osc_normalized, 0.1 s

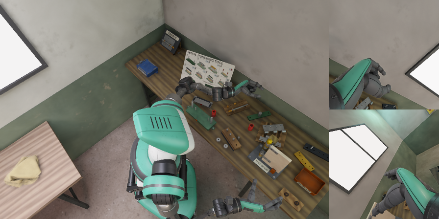R 525 -204 343, 67 74 -5, 74 -67 7, 96, tips 15 -12 123, 21 106 124, 4 106 125, -13 107 122, -28 104 102. L 565 270 417, 89 -41 -19, -43 -90 -8, 18, tips 15 -23 124, 15 -70 125, 6 -43 74, -10 -40 66, -22 -40 59. Base. Camera 208 -446 1402, -12 53 -84, 99 4 -11

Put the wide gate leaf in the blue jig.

[0.000, 0.000, 0.000, 0.000, 0.000, 0.000, -1.00, 0.000, 0.000, 0.000, 0.000, 0.000, 0.000, 0.000, 0.000, 0.000, 0.000, 0.000, 0.000, 0.000, 0.000, 0.000, 0.057, -0.015, -0.108, 0.048, 0.041, -0.084, 0.62, 0.000, 0.000, 0.000, 0.000, 0.000, 0.000, 0.000, 0.000, 0.000, 0.000, 0.000, 0.000, 0.000, 0.000, 0.000, 0.000, 0.000, 0.000]
